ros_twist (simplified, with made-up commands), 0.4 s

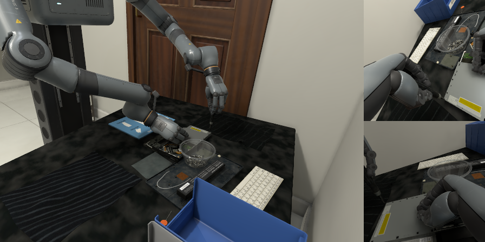R 473 162 533, 25 74 -63, 95 -32 1, 0, tips 17 38 122, 24 49 125, 6 44 71, -13 40 63. L 525 276 625, 3 4 -100, -85 52 0, 8, tips 16 -34 123, 24 -57 124, 6 -59 124, -14 -43 56. Base. Camera 882 -468 960, -50 74 -44, 81 59 7

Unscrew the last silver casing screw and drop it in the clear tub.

right_twist: {linear: {x: 0.000, y: 0.000, z: 0.000}, angular: {x: 0.00, y: 0.00, z: 0.00}}
right_gripper: {position: 0.000}
right_thumb: {thumb_x: 0.000, thumb_y: 0.000, thumb_z: 0.000}
right_index: {index_x: 0.000, index_y: 0.002, index_z: 0.000}
right_middle: {middle_x: 0.000, middle_y: 0.000, middle_z: 0.000}
right_ring: {ring_x: 0.000, ring_y: 0.000, ring_z: 0.000}
left_twist: {linear: {x: -0.001, y: -0.010, z: 0.001}, angular: {x: -0.05, y: 0.00, z: -1.53}}
left_gripper: {position: 0.000}
left_thumb: {thumb_x: 0.000, thumb_y: 0.000, thumb_z: 0.000}
left_index: {index_x: 0.000, index_y: 0.000, index_z: 0.000}
left_middle: {middle_x: 0.000, middle_y: 0.000, middle_z: 0.000}
left_ring: {ring_x: 0.000, ring_y: 0.000, ring_z: 0.000}
cmd_vel: {linear: {x: 0.000, y: 0.000}, angular: {z: 0.000}}
